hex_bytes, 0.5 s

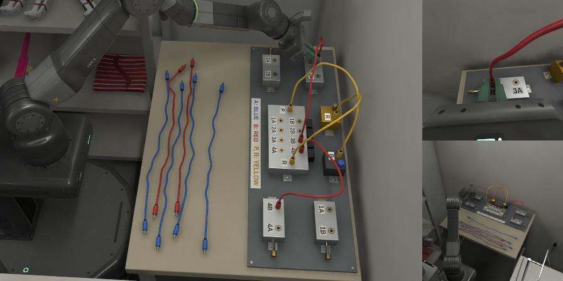R 307 1087 1064, 74 67 -4, -5 0 -100, 11. Base. Camera 1948, 0 82 57, 100 0 0

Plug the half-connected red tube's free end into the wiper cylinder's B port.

76B80687A7F079180CFFF800800800
